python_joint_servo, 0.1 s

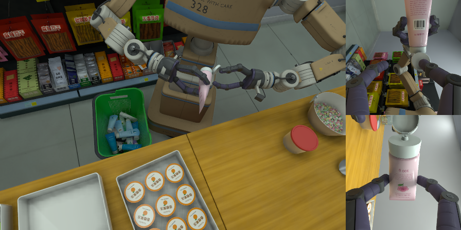R joints 55 28 -43 96 -37 9 61, 495 8 1057, 28 96 -1, 2 0 100, 42, tips 0 -30 146, 0 29 146. L joints 74 57 -92 117 6 17 -107, 412 65 1024, 24 -97 0, 2 0 100, 52, tips 0 35 146, 0 -34 147. Torso joints 426. Camera 875 -59 1542, -47 0 -88, -22 97 12
right.servo_j([0.959, 0.488, -0.746, 1.683, -0.642, 0.166, 1.061])
right.gripper.move(0.042)
right.move_thumb(0.000, -0.030, 0.146)
right.move_index(0.000, 0.029, 0.146)
left.servo_j([1.287, 1.001, -1.607, 2.045, 0.104, 0.294, -1.873])
left.gripper.move(0.052)
left.move_thumb(0.000, 0.035, 0.146)
left.move_index(0.000, -0.034, 0.147)
torso.move(0.426)

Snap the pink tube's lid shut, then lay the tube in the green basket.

right.gripper.move(0.027)
right.move_thumb(0.000, -0.017, 0.143)
right.move_index(0.000, 0.013, 0.142)
left.servo_j([1.280, 0.978, -1.608, 2.076, 0.102, 0.254, -1.886])
left.move_thumb(0.000, 0.034, 0.146)
